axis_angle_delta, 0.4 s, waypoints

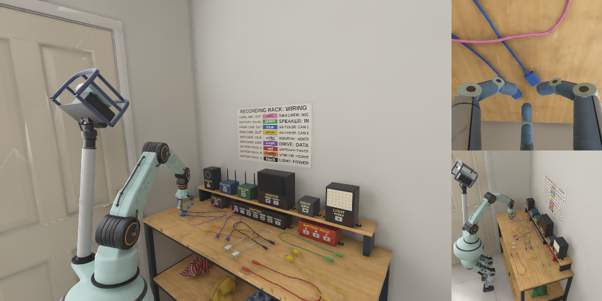R 486 308 46, 5 14 -99, -85 53 3, 34, tips 0 -25 132, 22 13 133, -22 13 133. Base. Camera -336 -857 628, 72 67 -15, 68 -73 -5

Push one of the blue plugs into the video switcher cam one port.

position: 0.5 -0.8 -1.3; rotation: 0.46 -0.09 -0.89 0.2; gripper: 3.8; thumb: 0.0 -0.2 0.0; index: 0.2 0.1 0.0; middle: -0.2 0.1 0.0
base: 0.0 0.0 0.0
